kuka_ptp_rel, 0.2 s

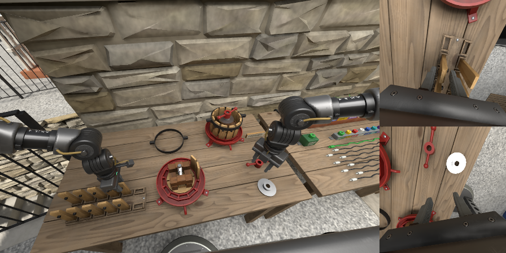R joints 101 53 -124 125 -65 -8 -145, 400 -349 211, 0 1 -100, -83 -56 0, 50. L joints 89 37 -125 115 -57 -15 -102, 417 273 128, 0 0 -100, -100 -6 0, 33. Torso joints 881. Base. Camera 130 -9 777, 68 -8 -73, -12 -99 0

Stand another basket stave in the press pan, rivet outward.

R: PTP_REL {A1 0.01, A2 -0.06, A3 0.01, A4 0.03, A5 -0.03, A6 0.00, A7 0.10}
L: PTP_REL {A1 -0.03, A2 0.06, A3 -0.01, A4 -0.07, A5 0.05, A6 0.04, A7 -0.14}
L: GRIP(0.0)
